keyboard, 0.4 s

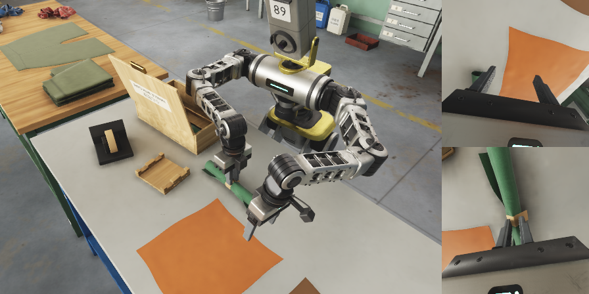R 37 742 702, 0 100 0, 75 0 66, 17. L 99 693 486, -19 98 1, -75 -13 -65, 80. Base. Camera 780, 0 66 76, 100 0 0

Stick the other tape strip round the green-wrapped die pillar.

R> a9 r2 s8
